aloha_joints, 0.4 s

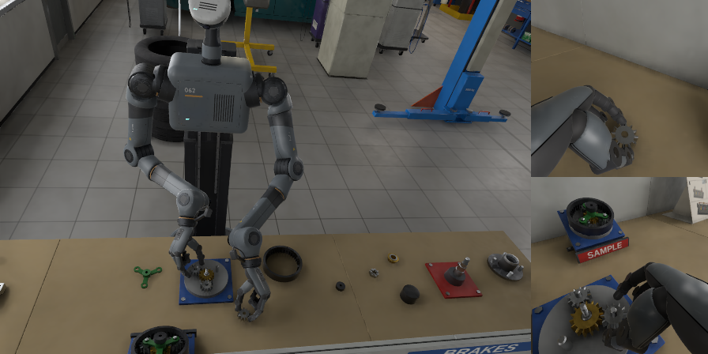R joints 1 12 -45 99 -30 -65 116, 525 -35 43, 38 45 -81, 68 -73 -9, 28, tips 17 16 123, 26 77 125, 6 43 75, -13 40 67. L joints 24 22 -45 73 -13 -53 129, 678 130 26, 47 -42 -78, -58 -81 9, 19, tips 16 -22 123, 26 -70 124, 6 -44 67, -13 -40 59. Torso joints 732. Base. Camera 1276 1 1034, -77 16 -62, 10 99 13
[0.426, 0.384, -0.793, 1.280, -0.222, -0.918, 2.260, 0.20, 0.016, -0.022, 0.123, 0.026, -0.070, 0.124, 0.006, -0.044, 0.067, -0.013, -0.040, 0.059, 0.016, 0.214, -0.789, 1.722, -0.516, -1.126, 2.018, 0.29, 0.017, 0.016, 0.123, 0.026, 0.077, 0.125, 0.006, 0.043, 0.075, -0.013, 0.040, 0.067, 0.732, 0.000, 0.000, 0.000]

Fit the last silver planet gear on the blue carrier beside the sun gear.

[0.308, 0.477, -0.808, 1.619, -0.188, -1.032, 2.131, 0.04, 0.017, -0.031, 0.121, 0.025, -0.062, 0.122, 0.006, -0.045, 0.064, -0.013, -0.041, 0.058, -0.011, 0.292, -0.744, 1.909, -0.397, -1.166, 1.859, 0.30, 0.017, 0.016, 0.123, 0.027, 0.078, 0.125, 0.006, 0.044, 0.074, -0.013, 0.040, 0.067, 0.732, 0.000, 0.000, 0.000]
